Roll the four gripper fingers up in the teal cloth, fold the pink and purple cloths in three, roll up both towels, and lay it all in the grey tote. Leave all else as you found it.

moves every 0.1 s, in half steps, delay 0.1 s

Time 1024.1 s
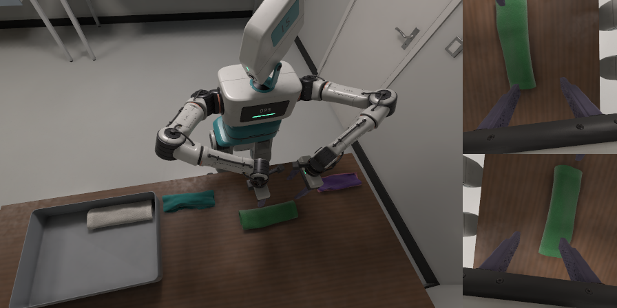C560 R541737333514599503522500403078e460653343 L581737342486599497477500597081e646649391

R502500500 L501500502 B502500487
hold
hold
hold
hold
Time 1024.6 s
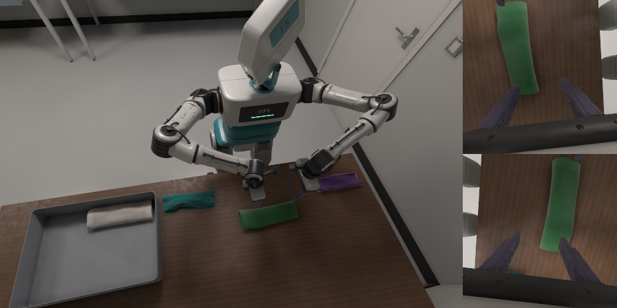C560 R539737332514599503520500402078e458653345 L580737341486599497479500598081e645649388

hold
R501514488500500500509 L501514488500500500506
R502526478500500500516 L502528476500500500514
R503534472 L503534472
R503532472500500500523 L503532472500500500521
R502532474 L502530474
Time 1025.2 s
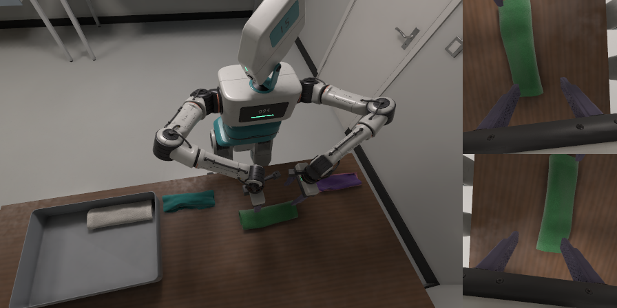C560 R540743327514599503520501402101e460658342 L580743336486599498479499598101e644654384

R501532471498500500507 L502530474498500500507
R501532471 L503532472
R502530474500500500508 L503532472500500500507e484516482
R502530474500500500500 L501532473
R502530474e514514493 L502528474
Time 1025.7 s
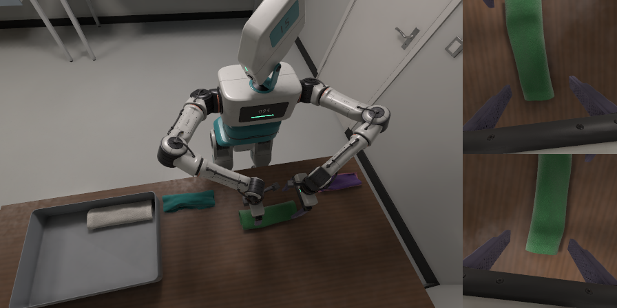C560 R540751320513599503520501402116e463663340 L581751328486599498479499598116e640659379

R502518484 L502518484498500500500
hold
hold
hold
R500528500 L500528500
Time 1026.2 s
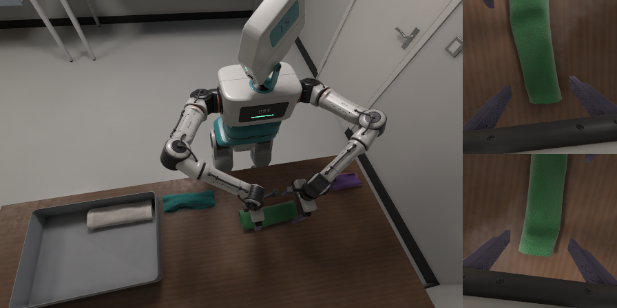C560 R540754317514599503520500402116e464664340 L581754326486599497479500598116e639661378

R500556500 L500556500
R502562500 L500562500
R500554500e510522494 L500554500
R500544500 L500544502
R502534500 L502534500
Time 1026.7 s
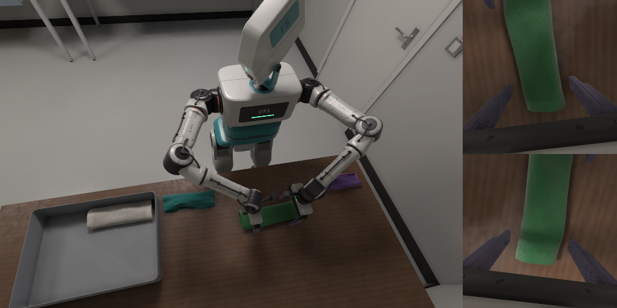C560 R540768317513599503520500402116e467671338 L581768326486599497479500598116e638668375

R500524500 L502524500e497506497
R500514500 L500514500
R500506500 L498506500
R500502500 L500502500
hold
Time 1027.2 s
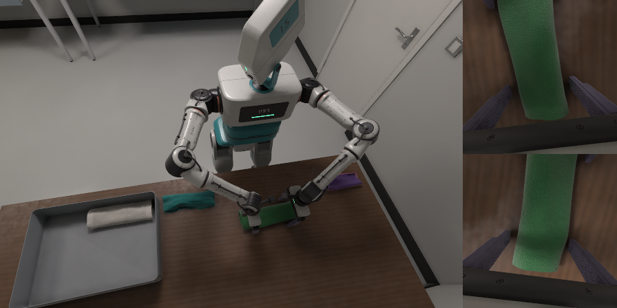C560 R541772317514599503520500402116e467673337 L581772326486599497479500598116e637670374

R500500500500500500460 L500500502500500500460
R500500500500500500460 L500500500500500500460
R500500500500500500460 L500500500500500500460
hold
R500500500500500500462 L500500500500500500465
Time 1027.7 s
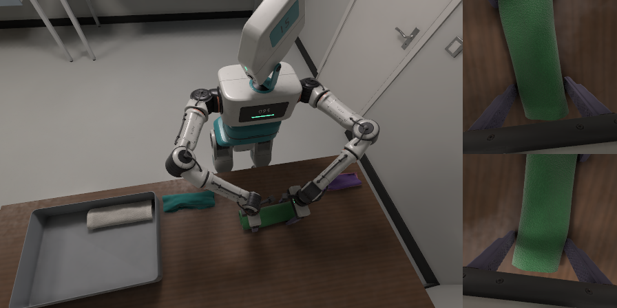C560 R541773317514599503520500402078e467673337 L581772326486599497479500598076e637670374

hold
hold
hold
hold
hold
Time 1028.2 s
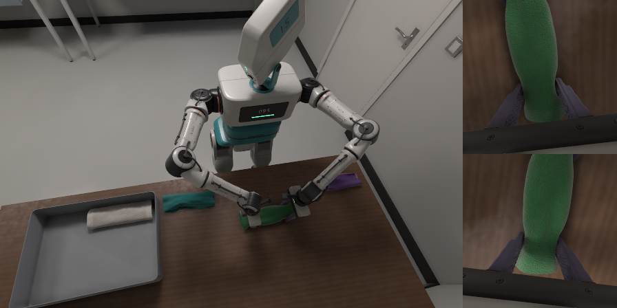C560 R541773317514599503520500402062e467673337 L581772326486599497479500598062e637670374

R498500500500500500490 L500500500500500500490
R500500500500500500490 L500500500500500500490
R500500500500500500490 L500500500500500500490
R500500500500500500490 L500500500500500500490
R500500500500500500490 L500500500500500500490
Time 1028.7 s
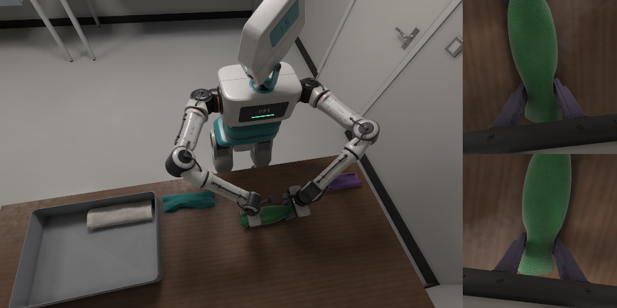C560 R541772317514599503520500402042e467673337 L581772326486599497479500598052e637670374

R500500500500500500490
R500500500500500500490
R500502500500500500490 L500500500500500500490
L502500500500500500490
L502502500500500500490
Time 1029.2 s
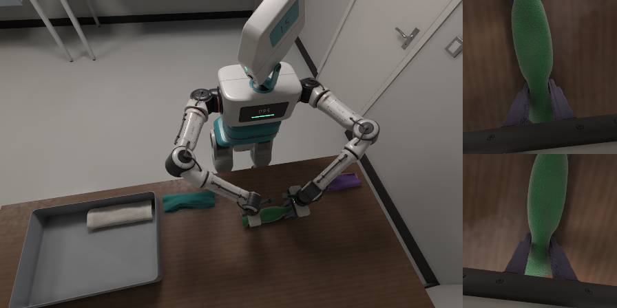C560 R541772317514599503520500402033e467673337 L581772326486599497479500598033e638670374

hold
hold
R498502500500500500494
L502500500500500498497
hold
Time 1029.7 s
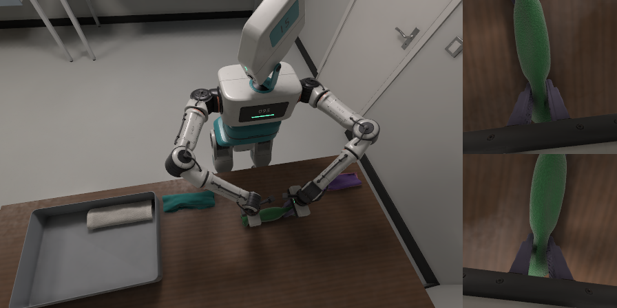C560 R541772317514599503520500402025e467674337 L581772326486599497480500598023e638670374

L500502500
hold
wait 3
R500488500 L502488500
R500476500 L502476500
R500470500 L500470498
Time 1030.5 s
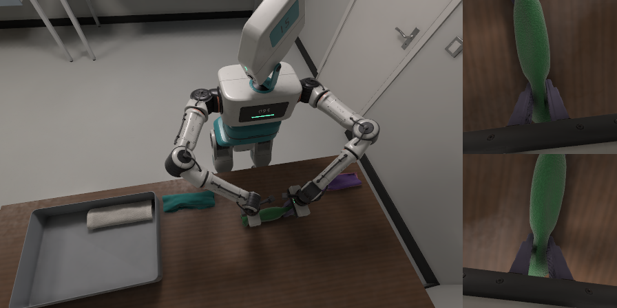C560 R541771317514599503520500402024e466672338 L581771326487599497480500598023e638668375

R500470500 L500468498
R500468500 L500470500
R500468500e499478504 L500470500
R500470500 L500470500e500480506
R500472500 L500472500e502482507
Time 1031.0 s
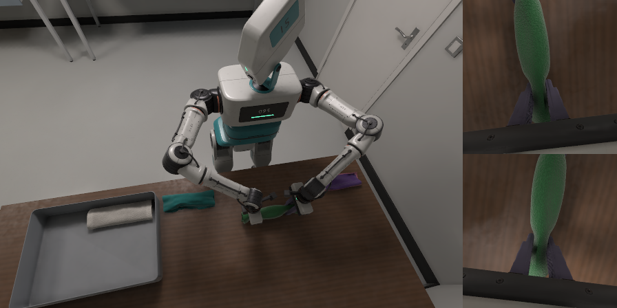C560 R541762317514599503520500402024e465667339 L581762326487599497480500598023e639664376

R498484500 L500482500e500490502
Le498496500
R500500500
hold
hold
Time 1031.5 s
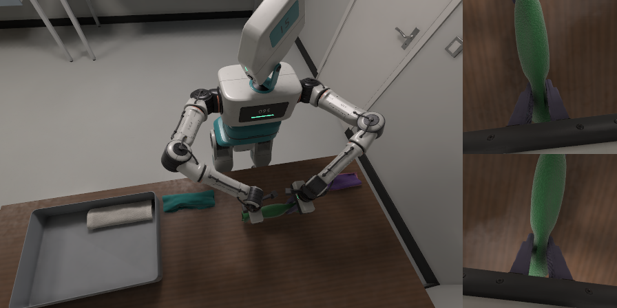C560 R541759317514599503520500402024e465666339 L581759326487599497480500598023e639663377

R499474504 L499474504
R496448507 L498446508
R496436509 L496434509
R496436509 L496438509e504468516
R496438507 L498440508e500466515
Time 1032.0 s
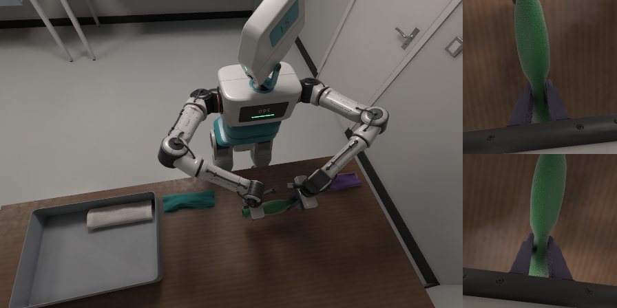C560 R540747319514599503520500402024e462661341 L580747328487599497479501598023e640657380

R496438507 L498438508e502470515
R496438509 L496438509e502472515
R496442509 L498444510e500474515
R499466506 L499466506
R500490502 L500488502
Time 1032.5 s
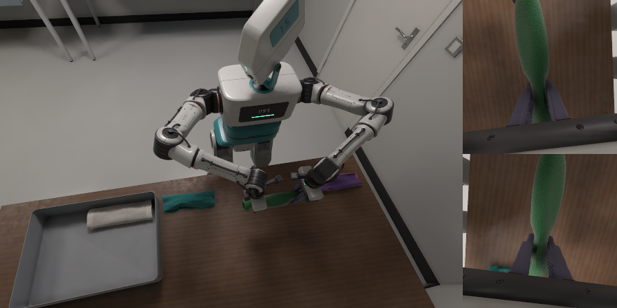C560 R539732322514599503520500402024e459654344 L579732330487599497480500598023e641650384

R500500498
hold
hold
hold
B499500497
B499500491
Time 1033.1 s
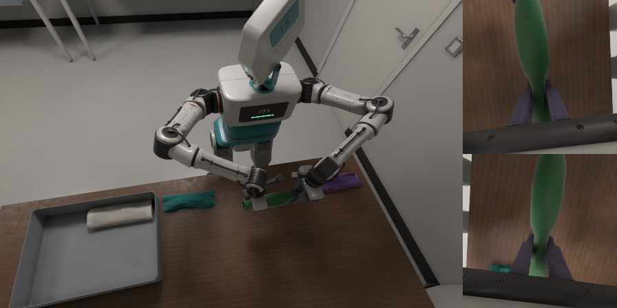C560 R539732321514599503520500402024e459654344 L579732330487599497480500598023e640650383

B498500484
B497500477
R498500500 L498500500 B496500471
B496500465
B495500460
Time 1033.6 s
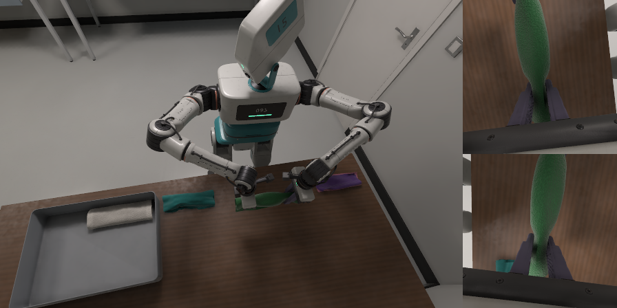C560 R527732323514599502511500401024e450654353 L568732328487599498489500599023e634650375

R498500500 B494500454
B493501448
B493501443
B492500439
B492500435
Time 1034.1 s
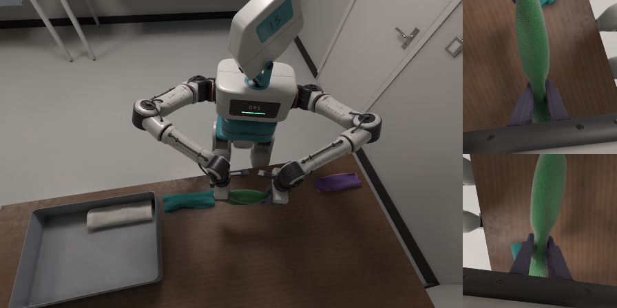C560 R503732331514599499490500400024e434654377 L544732327487599501510500600022e619650360

L498498500 B491501430
B491501427
R500500502500500502500 B490501424
B490501421
B490500419
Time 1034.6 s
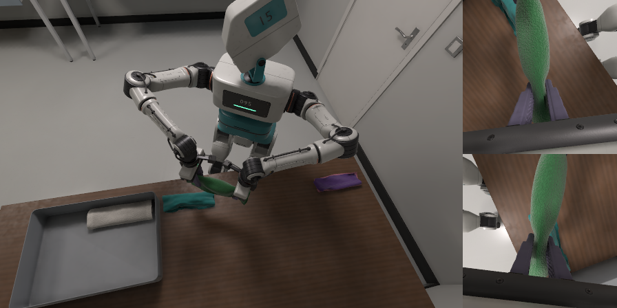C560 R474732350513599495463500407024e420654413 L512732334488599505537500593022e593650345

B490500418
B489501417
R500498500 B489501417
B489501417
L500500500 B490501417
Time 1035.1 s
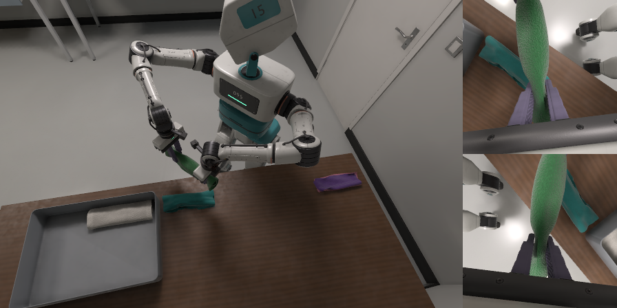C560 R449732380511599491435500424022e418654457 L480732353490599509565500576022e560650338

B490501418
B490501419
B490501421
B490500424
B491500428
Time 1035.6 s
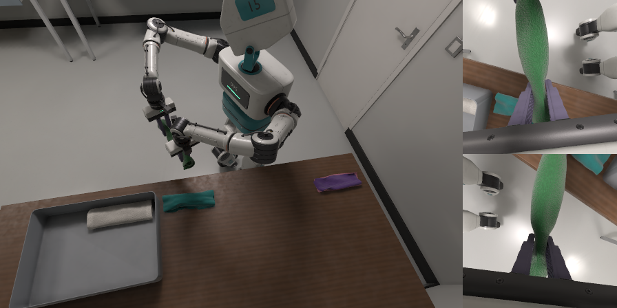C560 R434732415507599488415500447022e428654497 L456732380493599511585500553022e528650341

B491501431
B492501435
B492500439
B493500444
B494500449
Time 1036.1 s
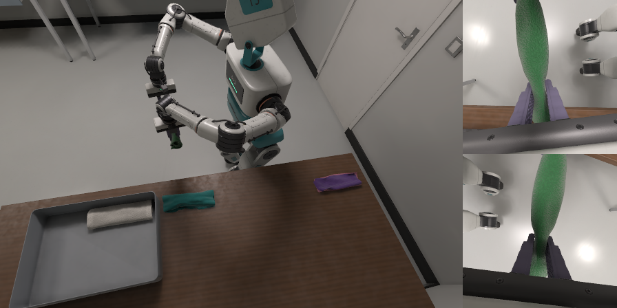C560 R431732444504599487405500469022e445654526 L444732405496599513595500531022e504650350

R500500498 L500500498 B494500455
B495500460
B496501466
L500500498 B496501472
B497500479
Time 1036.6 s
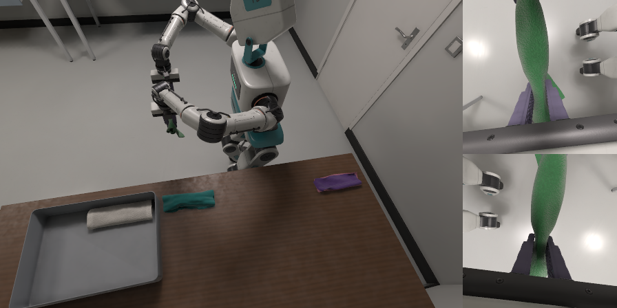C560 R433732462502599486401500483022e458654540 L440732421498599513599500517022e491650358

B498500485
R499500498 L500500498 B499500491
R499500498 B501500497
B505500500
B512500501
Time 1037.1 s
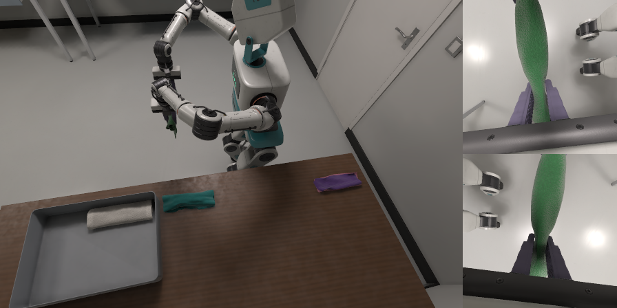C560 R433732465502599486401500486022e460654543 L439732424498599513599500514022e488650359

B519500500
B526500500
B533500500
B539500501
B544500501
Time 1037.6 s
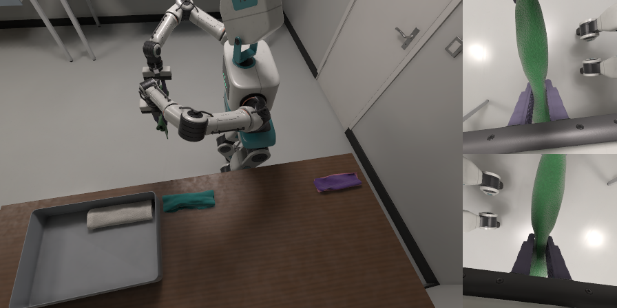C560 R417732463502599486401500486022e445654540 L423732422498599513599500514022e473650357

B549500501
B554500501
B559500501
B563500500
B566500500
